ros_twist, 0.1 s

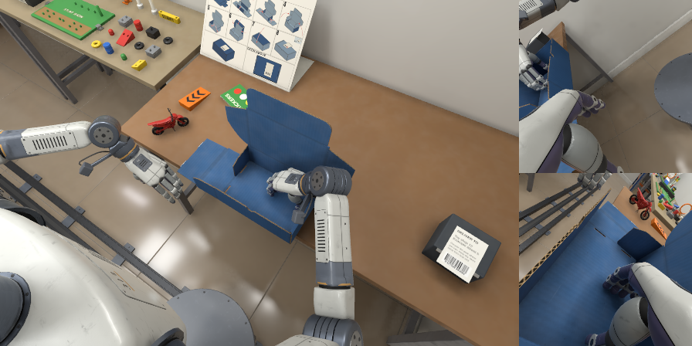R 506 -78 797, 1 0 -100, 4 100 0, 70, tips 15 5 125, 21 89 125, 4 89 125, -12 90 121, -28 91 108. L 330 253 808, 0 0 -100, -3 100 0, 96, tips 15 12 123, 21 -105 124, 4 -106 125, -12 -106 121, -28 -104 102. Base. Camera 177 -250 1588, 40 31 -86, 55 -83 -5

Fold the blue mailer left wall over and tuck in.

right_twist: {linear: {x: 0.000, y: 0.000, z: 0.000}, angular: {x: 0.00, y: 0.00, z: 0.00}}
right_gripper: {position: 0.076}
right_thumb: {thumb_x: 0.000, thumb_y: 0.000, thumb_z: 0.000}
right_index: {index_x: 0.000, index_y: 0.000, index_z: 0.000}
right_middle: {middle_x: 0.000, middle_y: 0.000, middle_z: 0.000}
right_ring: {ring_x: 0.000, ring_y: 0.000, ring_z: 0.000}
right_little: {little_x: 0.000, little_y: 0.000, little_z: 0.000}
left_twist: {linear: {x: 0.057, y: -0.145, z: -0.016}, angular: {x: 0.00, y: 0.00, z: 0.00}}
left_gripper: {position: 0.096}
left_thumb: {thumb_x: 0.000, thumb_y: 0.000, thumb_z: 0.000}
left_index: {index_x: 0.000, index_y: 0.000, index_z: 0.000}
left_middle: {middle_x: 0.000, middle_y: 0.000, middle_z: 0.000}
left_ring: {ring_x: 0.000, ring_y: 0.000, ring_z: 0.000}
left_little: {little_x: 0.000, little_y: 0.000, little_z: 0.000}
cmd_vel: {linear: {x: 0.000, y: 0.000}, angular: {z: 0.00}}
